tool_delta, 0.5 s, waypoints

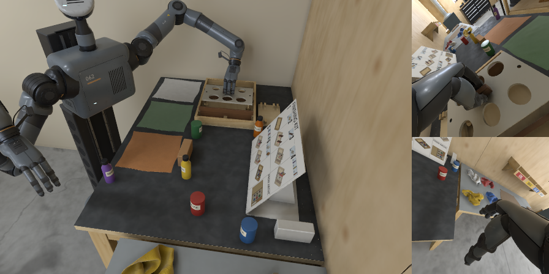R -482 612 546, 0 100 0, 78 0 -62, 96, tips 17 -13 122, 29 106 123, 6 107 125, -18 107 121. L 125 737 1273, -1 100 0, 23 0 97, 8, tips 17 -33 124, 24 -58 125, 6 -57 124, -13 -56 121. Base. Camera 1679, 1 64 77, 100 -1 0

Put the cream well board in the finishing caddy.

R499500500 L500501520500500501492t503472488i499517493m500509496r500503499 B500500500
